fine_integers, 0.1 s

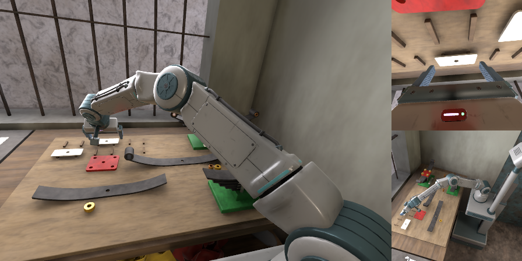R 737 409 48, 59 0 -81, -1 100 0, 110. Base. Camera -32 256 462, 86 -27 -44, -25 -96 11
73721,40931,4751,-120,25101,19,11000,0,0,0

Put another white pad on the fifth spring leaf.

73729,40950,4429,-117,25103,22,11000,1,-1,3
